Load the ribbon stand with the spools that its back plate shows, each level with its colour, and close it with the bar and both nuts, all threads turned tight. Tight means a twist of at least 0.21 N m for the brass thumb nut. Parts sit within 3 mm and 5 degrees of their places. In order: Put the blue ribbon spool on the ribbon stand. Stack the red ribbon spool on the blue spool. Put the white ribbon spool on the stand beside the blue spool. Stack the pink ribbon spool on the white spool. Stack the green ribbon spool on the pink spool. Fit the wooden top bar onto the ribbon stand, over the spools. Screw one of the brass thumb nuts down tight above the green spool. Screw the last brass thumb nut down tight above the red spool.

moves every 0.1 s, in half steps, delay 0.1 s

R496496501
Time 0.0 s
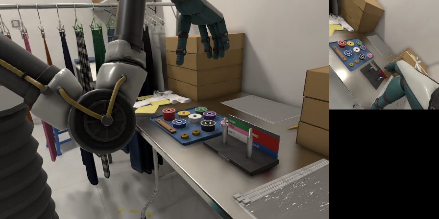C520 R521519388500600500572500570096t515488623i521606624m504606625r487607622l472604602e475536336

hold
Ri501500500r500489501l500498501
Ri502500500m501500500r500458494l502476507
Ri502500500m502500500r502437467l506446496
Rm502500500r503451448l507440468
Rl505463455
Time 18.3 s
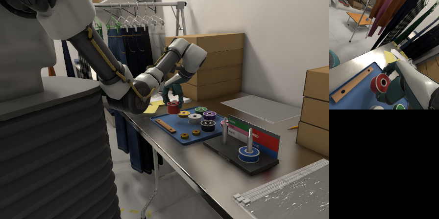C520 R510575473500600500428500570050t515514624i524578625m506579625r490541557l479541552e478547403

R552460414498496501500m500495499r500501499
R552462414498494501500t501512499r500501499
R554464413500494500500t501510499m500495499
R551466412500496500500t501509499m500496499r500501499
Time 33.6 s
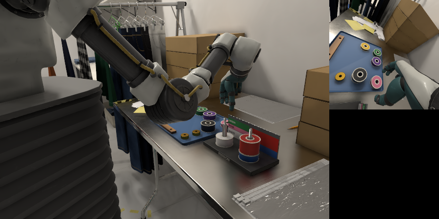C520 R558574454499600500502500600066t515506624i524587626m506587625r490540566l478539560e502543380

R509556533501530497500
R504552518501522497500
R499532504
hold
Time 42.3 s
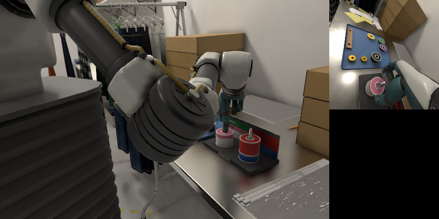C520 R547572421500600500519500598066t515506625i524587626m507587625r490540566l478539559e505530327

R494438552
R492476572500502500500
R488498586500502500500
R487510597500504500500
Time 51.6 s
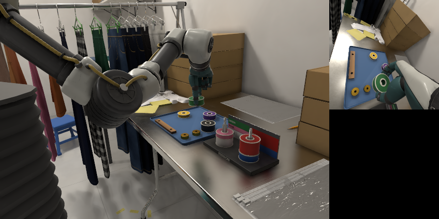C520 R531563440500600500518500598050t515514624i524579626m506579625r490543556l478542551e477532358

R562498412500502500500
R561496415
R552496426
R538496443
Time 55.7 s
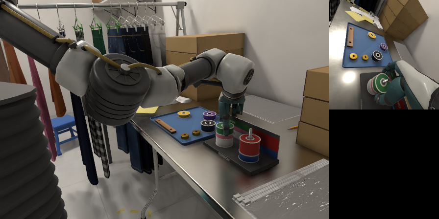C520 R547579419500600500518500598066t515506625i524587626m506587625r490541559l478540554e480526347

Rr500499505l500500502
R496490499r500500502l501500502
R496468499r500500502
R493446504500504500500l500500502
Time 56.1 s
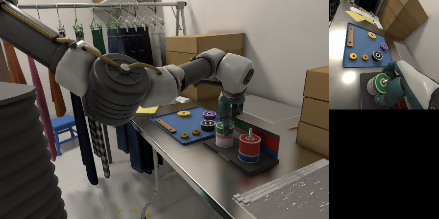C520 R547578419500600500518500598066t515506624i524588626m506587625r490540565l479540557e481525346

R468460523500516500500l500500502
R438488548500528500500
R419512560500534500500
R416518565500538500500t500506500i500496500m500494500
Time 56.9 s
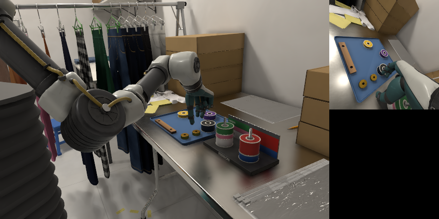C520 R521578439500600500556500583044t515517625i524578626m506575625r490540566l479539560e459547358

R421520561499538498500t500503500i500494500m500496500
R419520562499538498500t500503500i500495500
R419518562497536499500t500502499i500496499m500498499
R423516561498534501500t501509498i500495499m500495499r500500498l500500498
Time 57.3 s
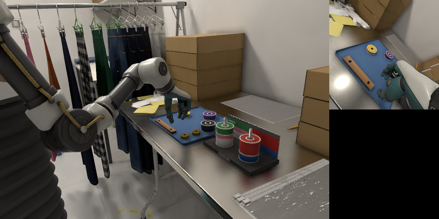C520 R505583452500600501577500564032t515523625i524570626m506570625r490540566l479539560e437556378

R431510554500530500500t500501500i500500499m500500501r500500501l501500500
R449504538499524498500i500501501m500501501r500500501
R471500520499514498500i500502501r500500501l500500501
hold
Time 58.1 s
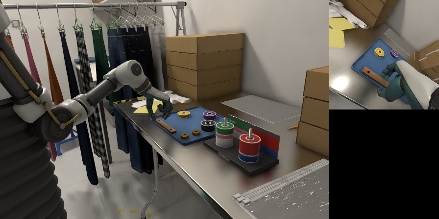C520 R492585463500600500589500547030t515524624i524569626m506569626r490540566l479539560e423555390

R497512497
R496526493
R496530493
R497522497
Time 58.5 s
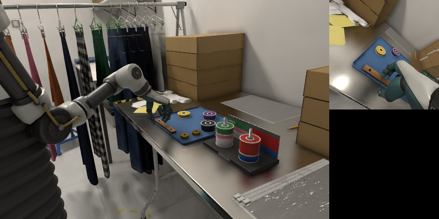C520 R492590462500600500588500547030t515524624i524569626m506569626r490540566l479539560e422556388

R497514499
R500506500
R508502504
R515502508i500501500
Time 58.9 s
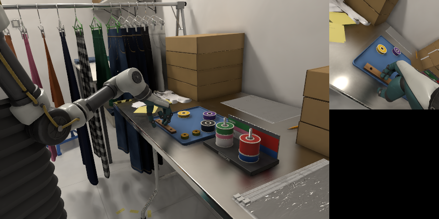C520 R493592462500600500588500547029t515524624i523568625m506569625r490540566l479539560e423556388

R520502510m500501500
R523502512
R521500512i501503500
R518500511i501504500
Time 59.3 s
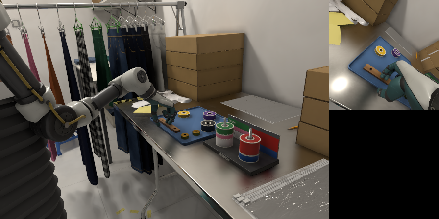C520 R498592465500600500588500547028t515524624i524567625m506568625r490540566l479539560e427555390

R511500507m500502501
Ri500504501
R498494501
R500488500
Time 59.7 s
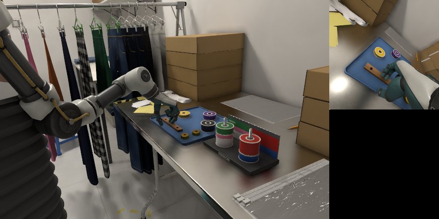C520 R499592466500600500588500547031t515524624i524571625m506569625r490540566l479539560e429554391

R513486506i500500501
R523488513i500498500
R518492511m500499500
Ri500498499
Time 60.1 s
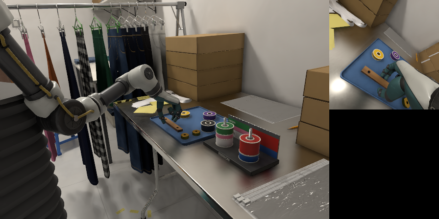C520 R503590468500600500588500547031t515524624i524570626m506570626r490540566l479539560e432552394

hold
hold
hold
hold
R506500504500502500500
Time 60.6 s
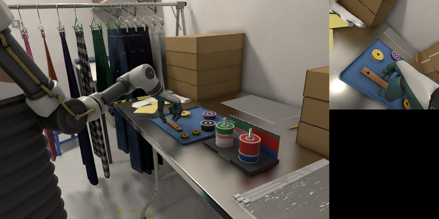C520 R503590468500600500588500547030t515524624i524569625m506569626r490540566l479539560e432552393

R511504507500506500500
R508510504
R501514502t500505500i500496500m500494499
R497512499
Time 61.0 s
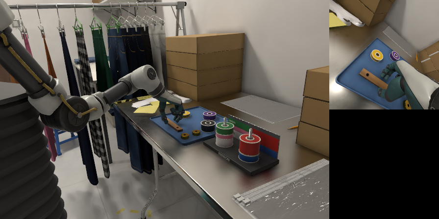C520 R505592469500600500590500544029t515524624i524569625m506569626r490540566l479539560e433552395

R497508499t500505500i500496500m500494500
Rt500504500i500496500m500496500
Rt500499500i500496500m500501500
Rt500503499i499500500m500499499
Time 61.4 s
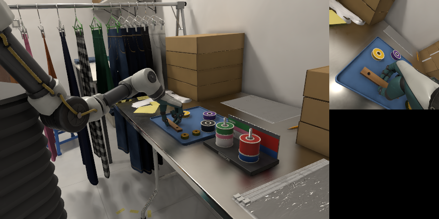C520 R504594469500600500590500544020t515529625i524564625m506563626r490540566l479539560e433552395

Rt501508498i499499499m500497498r500500497l500500498
Rl501500497
R497498499i500497499m500496499r500500497
Rr500500497l501501498
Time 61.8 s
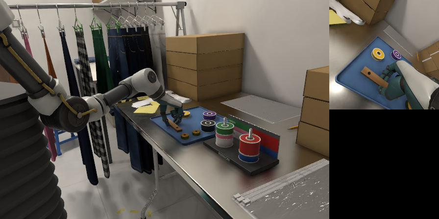C520 R504594469500600500590500544019t515530624i523564625m506563625r490540564l479539557e433552395

Rr500500497l500500498
R498494501r500500497l500500498
R499472498
R505446490t500506499r500501498l500501498
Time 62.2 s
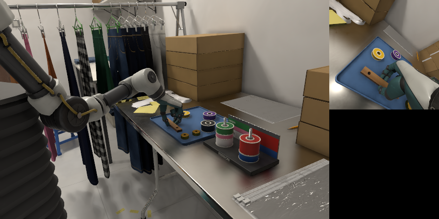C520 R504594469500600500590500544018t515530624i524564625m506563625r490540560l479540555e433552395

R522430470
R538430448
R550438433r499501499l500501499
R554446428
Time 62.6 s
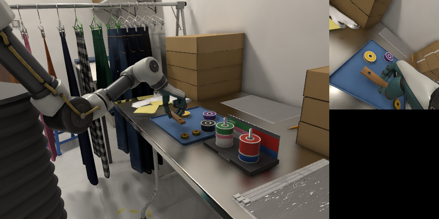C520 R510580461500600500590500544018t515530625i524564625m506563625r490541559l479541553e441552388

R556454427
R557456424500498500500
R557460424
R561460421
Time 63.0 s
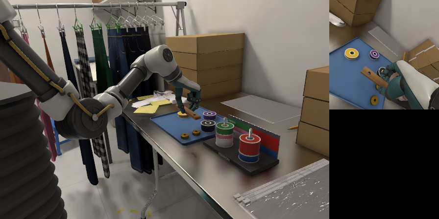C520 R523572445500600500589500545018t515530625i524564625m506563625r490541558l478542553e455549372

R559466422
R560468419
R560470419
R562472419500498500500
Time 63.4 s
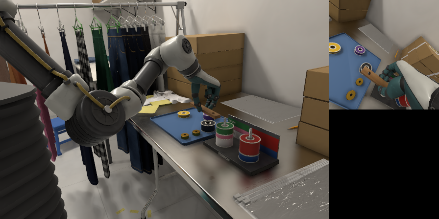C520 R536565429500600500589500545018t515530625i524564625m506563625r490541558l478542553e470538352

R560476419
R559480422
R549490438
R536498455
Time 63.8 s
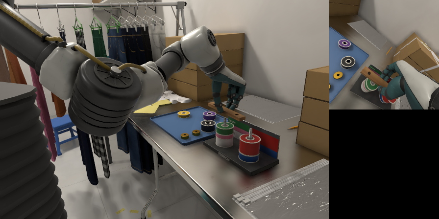C520 R550562411500600500589500546018t515530625i524564625m506563625r490541558l478542553e480519334

R517500475
hold
Rt499507498i500498500r500501499
hold
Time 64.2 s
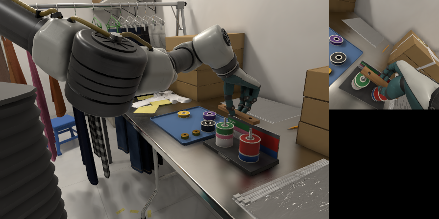C520 R552562408500600500589500546018t515530625i524564625m506563625r490541558l478542553e481515331

hold
hold
hold
R499506498500496500500
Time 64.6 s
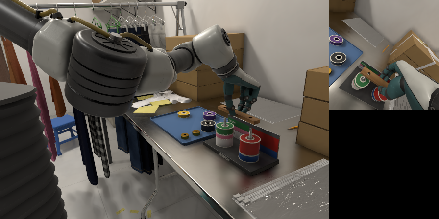C520 R552562408500600500589500546018t514530624i524564625m506563625r490542557l478542552e481515331

R501514497500494500500
R501520497
R497520499500498500500
R497516499
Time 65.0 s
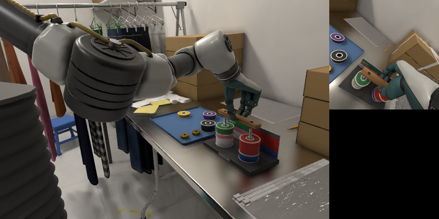C520 R553567407499600500587500549018t514530624i524564625m506563625r490542557l478542552e480518332

R496512501
R498508501
R498508501499500498500
hold
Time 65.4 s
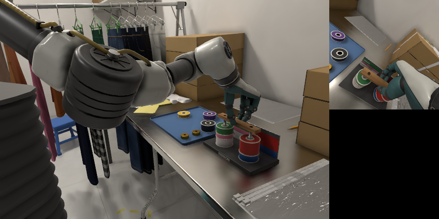C520 R553569407500600500587500549018t514530624i524564625m506563625r490542557l478542552e479521333

hold
hold
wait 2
R497504499
R497512499t501506498
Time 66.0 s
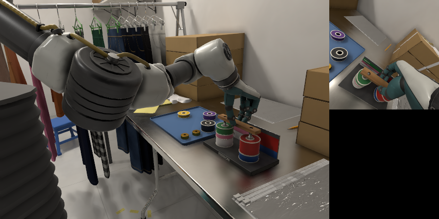C520 R553570407500600500587500549018t514530624i524564625m506563625r490542557l478542552e478522333

R498516501
R498516501
R498512501
R497506499
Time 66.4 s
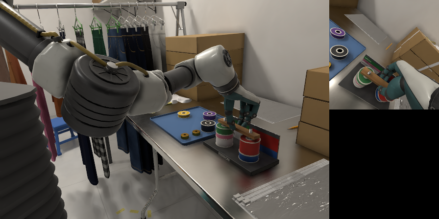C520 R553574407500600500587500549018t515530624i524564625m506563625r490542557l478542552e477525335

hold
hold
hold
Rt500503499i500499499m500498499
Rt500501500i500500501m500500501
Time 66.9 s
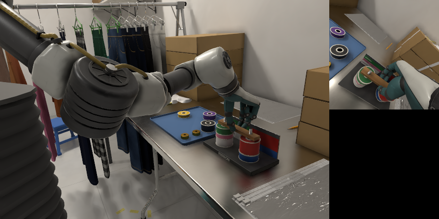C520 R553574407500600500587500549018t515530624i524564625m506563625r490542557l478542552e477525335

Rt500498500i500502500m500502500
Rt500496500i500504500m500504500
Rt500496500m500504499
Ri500503500m500504500r500499502l500499501
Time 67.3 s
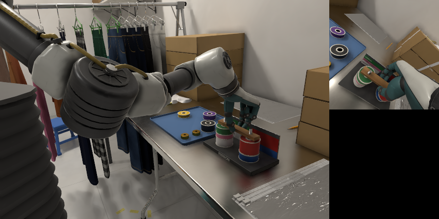C520 R553575407500600500587500549026t515526624i524568625m506567625r490542557l478542552e477525335

Rr500499504l500500503
Rl501498505
Rt500499500l500499503
Rr500500502
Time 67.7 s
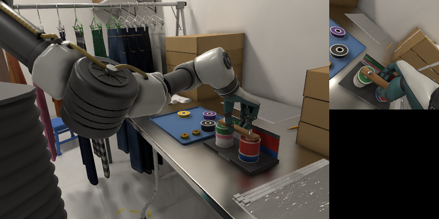C520 R553574407500600500587500549029t515525624i524569625m506569625r490541561l478540556e477525335

R493480504500496500500r500500502l500500502
R487452511500488500500r500500502
R471440522500476500500r500500502
R451452537500466500500r500500502l501500501
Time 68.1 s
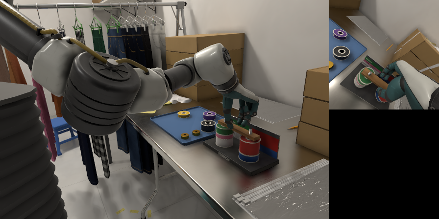C520 R551569409500600500584500554029t515525624i524569625m506569625r490541564l478540558e480519331

R436472550500462500500
R434490555500462500500l501499501
R434506555501460502500t500496501i500503500m500503500r500499501
R434518555501460502500
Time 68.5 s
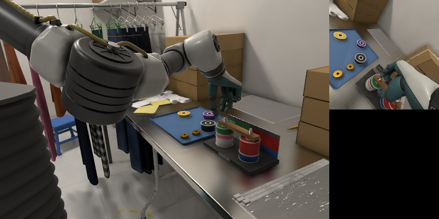C520 R537565420500600500564500577031t515524624i524570625m506570625r490541565l479539560e478521333

R434528555500460500500t500497500i500503500m500503500
R436534555500460500500
R437542552500460500500
R436552550500460500500
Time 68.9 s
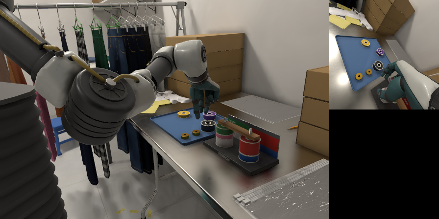C520 R526571430500600500542500591036t515521624i524573625m506573625r490540566l479539560e471535343

R447556543500466500500
R462556531500474500500
R478542516500482500500
R489520506
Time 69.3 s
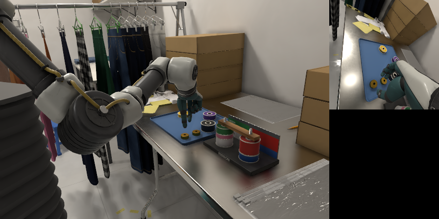C520 R516584439500600500521500598037t515521624i524573625m506573625r490540566l479539560e464543352

hold
hold
hold
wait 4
R500496500
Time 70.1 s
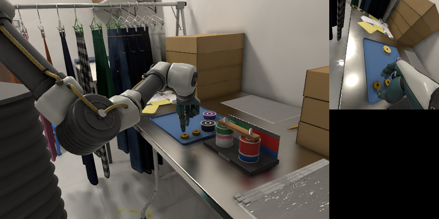C520 R515585439500600500519500598037t515521624i524573625m506573625r490540566l479539560e464543352

hold
hold
hold
R499516498
R501532497
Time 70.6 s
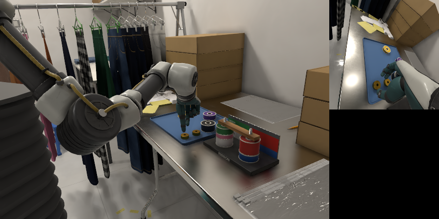C520 R516586439500600500519500598037t515521624i524573625m506573625r490540566l479539560e464544353

R499538498
R498530501t500505500i500494500m500495500
R498520501
R498510501t500505500i500494500m500495500
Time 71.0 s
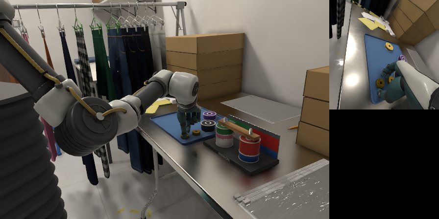C520 R516594439500600500519500598029t515524624i524568626m506569625r490540566l479539560e461546354

Rt500504500i500496500m500495500
Rt500499500i500499500m500499500
Rt501504499i499497499m500499499r500500499l500500499
Rt501507498i499496498m500498498r500500497l500500497
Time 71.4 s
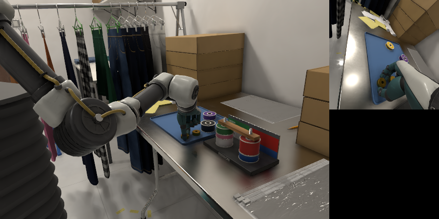C520 R516594439500600500519500598026t515525624i524566626m506566625r490540566l479539560e461546355

Ri499496499l501500497
Rt500505500m500498500r500500497
Rr500500497l501501497
hold
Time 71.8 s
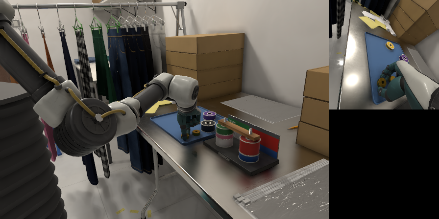C520 R516594439500600500519500598024t515527624i524566625m506566625r490540562l479539556e461546355

R499494498t501505498r500501498
R503474497500496500500r500501498l500501499
R508448493502492499500t501505499l500501499
R526428483502482499500r500501499l500501499
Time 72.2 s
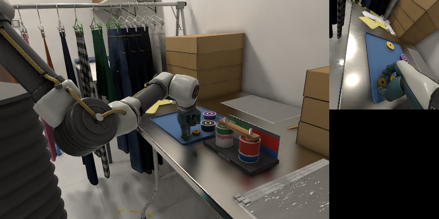C520 R517591438500600500517500599024t515527624i524566625m506566625r490541559l479540554e464544353

R543420469500472500500t501506499i500496499m500497499r500501499
R557418462500466500500t501508498i500495499m500496499r500501498l500500499
R559422462500466500500l500500498
R559426462500466500500r499501498
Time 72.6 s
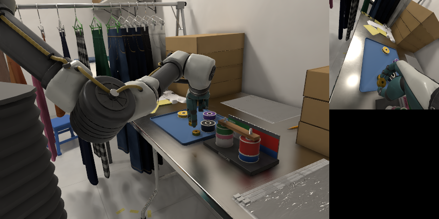C520 R527576432500600500497500600023t515527624i524566625m507565625r490542558l479541553e477530349

R558430460500464500500i499495499
R560436459500464500500
R560444459500466500500
R551458464500472500500
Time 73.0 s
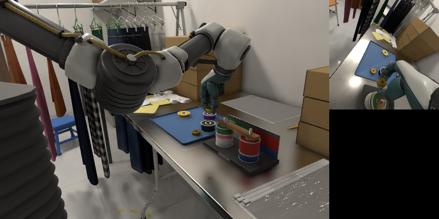C520 R540562423500600500472500596023t515527624i524565626m507565625r490542557l478541552e486519356

R536474474500478500500
R517488486498486501500
hold
hold
